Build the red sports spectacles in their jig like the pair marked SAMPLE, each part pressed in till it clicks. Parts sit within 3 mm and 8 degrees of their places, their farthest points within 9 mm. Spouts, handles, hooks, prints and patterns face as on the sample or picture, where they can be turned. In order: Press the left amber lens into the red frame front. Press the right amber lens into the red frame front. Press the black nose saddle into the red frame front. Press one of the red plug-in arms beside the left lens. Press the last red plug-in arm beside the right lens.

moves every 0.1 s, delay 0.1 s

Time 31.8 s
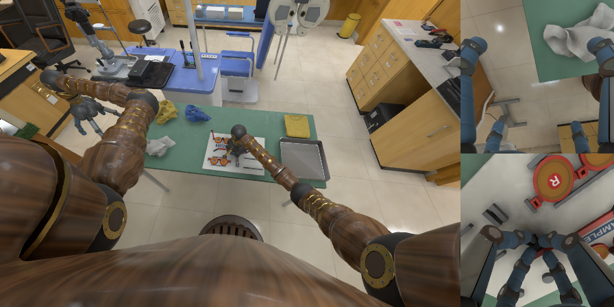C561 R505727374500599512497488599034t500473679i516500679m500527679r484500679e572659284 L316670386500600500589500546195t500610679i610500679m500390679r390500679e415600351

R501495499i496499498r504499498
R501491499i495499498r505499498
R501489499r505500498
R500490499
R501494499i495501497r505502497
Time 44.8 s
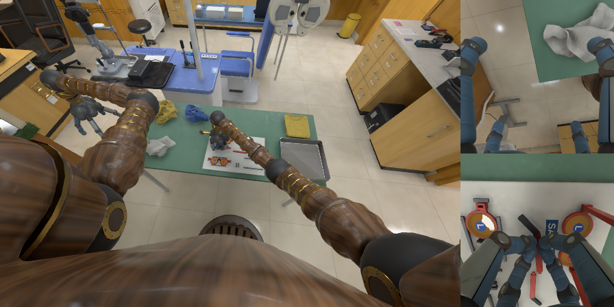C561 R478723385500600500578500563011t500485677i515502678m504516678r489497679e546644305 L316670386500600500589500546195t500610679i610500679m500390679r390500679e415600351

hold
hold
R501491499
R501482498500500502500
R501477496502501512500e520511490
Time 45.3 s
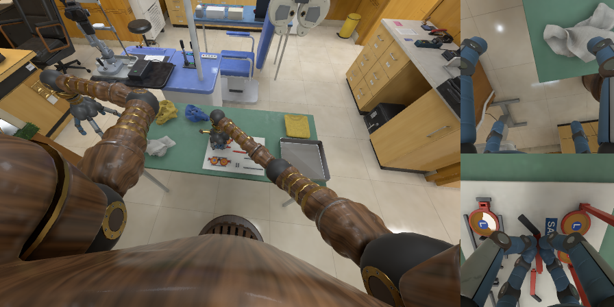C561 R478720385500600500578500563011t500485677i515502678m504516678r489497679e546644305 L316670386500600500589500546195t500610679i610500679m500390679r390500679e415600351

R500477492504501523500
R500482489505502532500
R498487487506502537500
R496492486506502538500
R494495485505503538500
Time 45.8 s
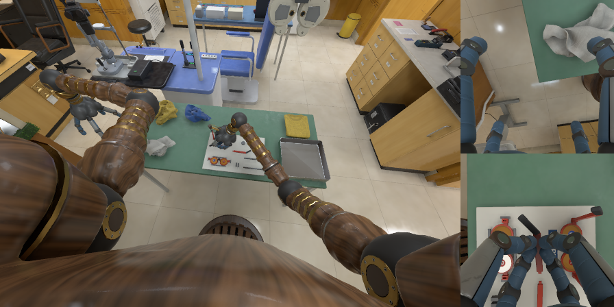C561 R475710382457590508573529562011t500485677i515502678m504516678r489497679e559658286 L316669386500600500589500546195t500610679i610500679m500390679r390500679e415599351

R493497484505503539500
R493499484505502539500
R493500485505502538500
R493501485504502536500e489505483
R490501481503502532500e487503489
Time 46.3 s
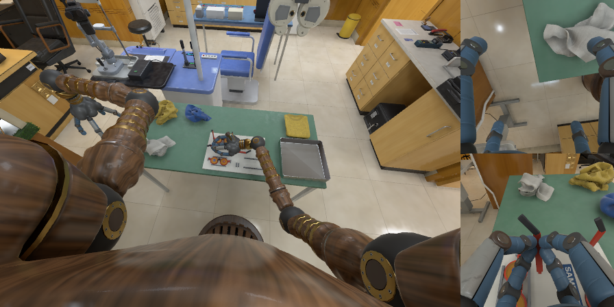C561 R469707374408534517536567565010t500485677i515502678m504516678r489497679e560669262 L316670386500600500589500546195t500610679i610500679m500390679r390500679e415599352

R485501475501501527500e491502491
R487504479500501517500
R491507484
R496505491
hold
